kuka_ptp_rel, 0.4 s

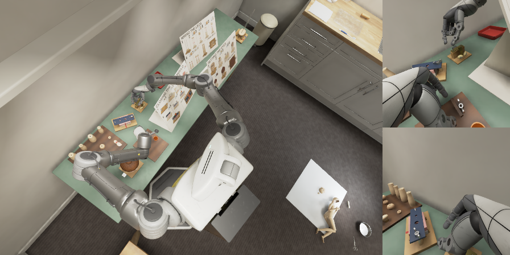R joints 57 40 -76 61 133 -33 -23, 698 -142 867, -30 53 -80, 87 50 0, 10, tips 15 32 134, 17 69 135, 7 47 80, -11 44 71. L joints 68 24 -118 104 14 -58 141, 495 -52 831, -13 -27 -95, -99 -1 14, 28, tips 14 -20 134, 16 -81 136, 7 -47 80, -11 -43 71. Torso joints 866. Base. Camera 147 204 2151, 12 -37 -92, -69 -70 19

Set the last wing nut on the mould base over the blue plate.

R: PTP_REL {A1 -0.07, A2 -0.05, A3 0.05, A4 -0.08, A5 -0.01, A6 -0.01, A7 -0.09}
R: GRIP(10.4)
L: PTP_REL {A1 -0.55, A2 -1.12, A3 0.37, A4 -1.49, A5 0.66, A6 0.29, A7 -0.65}
